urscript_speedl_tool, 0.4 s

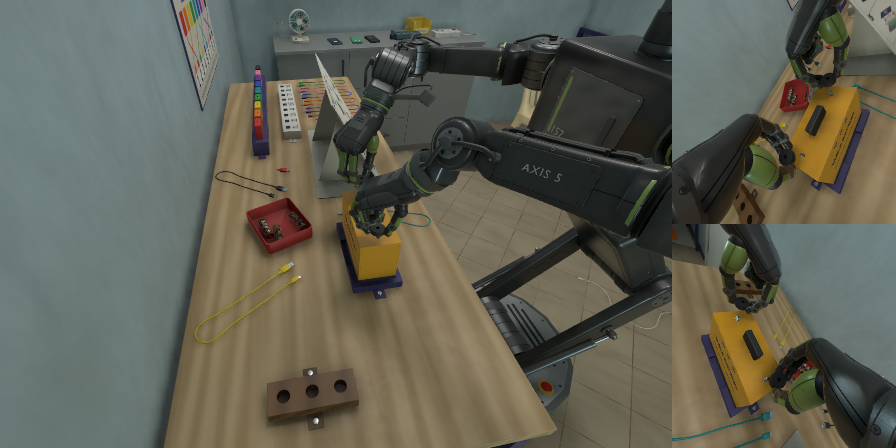R 49 404 603, 3 100 -1, -71 1 -70, 18, tips 15 29 124, 24 64 126, 6 60 124, -10 43 56, -22 42 51. L 76 405 442, 0 100 0, 91 0 -41, 19, tips 15 -30 124, 24 -64 125, 6 -65 125, -10 -43 56, -22 -42 51. Base. Camera 566, 0 67 74, 100 0 0

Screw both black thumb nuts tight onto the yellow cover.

speedl(in_tool([-0.007, 0.006, 0.004, -0.01, -0.01, -0.01]), a=5) # right
rq_move(243) # right
set_thumb([-0.002, -0.014, 0.004]) # right
set_index([0.001, 0.007, 0.002]) # right
set_middle([0.000, 0.005, 0.002]) # right
set_ring([0.001, -0.002, 0.005]) # right
set_little([0.002, -0.002, 0.007]) # right
speedl(in_tool([-0.001, -0.002, 0.004, 0.00, 0.00, 0.00]), a=5) # left
rq_move(245) # left
set_thumb([0.002, 0.003, 0.000]) # left
set_index([0.000, -0.002, 0.001]) # left
set_middle([0.000, 0.000, 0.000]) # left
set_ring([0.000, 0.000, 0.000]) # left
set_little([0.000, 0.000, 0.000]) # left
set_base([0.000, 0.000, 0.000])
